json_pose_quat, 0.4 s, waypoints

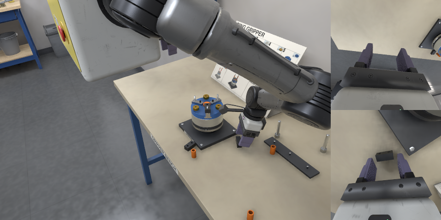R 381 -111 31, -22 14 -97, 52 85 0, 54. L 351 358 229, 0 0 -100, -6 -100 0, 60. Base. Camera -140 -662 698, 32 75 -58, 88 -46 -11
{"right": {"position": [0.381, -0.111, 0.031], "rotation": [0.127, -0.268, -0.954, -0.035], "gripper": 0.054}, "left": {"position": [0.351, 0.358, 0.229], "rotation": [0.000, -1.000, 0.028, -0.002], "gripper": 0.060}, "base": [0.000, 0.000, 0.000]}

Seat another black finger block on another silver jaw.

{"right": {"position": [0.380, -0.111, 0.017]}, "left": {"position": [0.350, 0.358, 0.229]}}
